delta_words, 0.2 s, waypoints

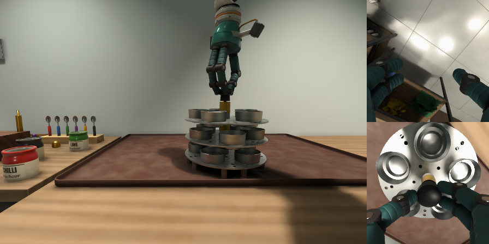R 106 -34 418, 0 100 -1, -70 -1 -72, 25, tips 0 -21 145, 12 20 146, -12 21 147. L -509 -18 -97, 0 100 0, -85 0 -53, 66, tips 0 42 145, 12 -41 147, -12 -40 147. Base. Head -46 7. Camera 158, 0 12 99, 100 0 0

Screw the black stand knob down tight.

R left 2 up 2 away 2 cw 22 close 15t500515494i500488496m500490497 L away 1 tipaway 0 open 1t500500500i500500500m500500500 B500500500 E501500
